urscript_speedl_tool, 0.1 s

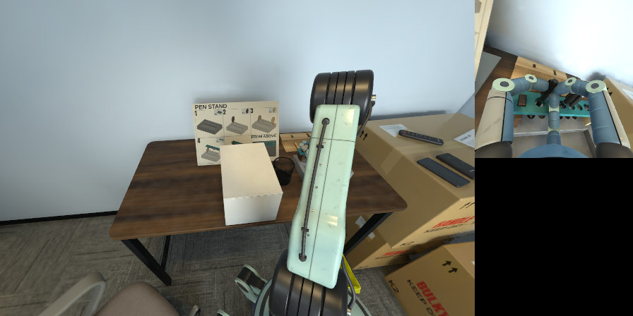R 349 504 669, 13 14 98, 99 3 -13, 8, tips 0 -17 133, 6 5 132, -9 5 131. Base. Head -58 42. Camera 1384, 0 67 74, 100 0 0

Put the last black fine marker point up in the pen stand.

speedl(in_tool([0.000, 0.000, 0.000, 0.00, 0.00, 0.00]), a=5)
rq_move(255)
set_thumb([0.000, -0.050, 0.030])
set_index([0.000, 0.030, 0.014])
set_middle([0.004, 0.025, 0.006])
set_base([0.000, 0.000, 0.00])
set_head([0.00, 0.00])
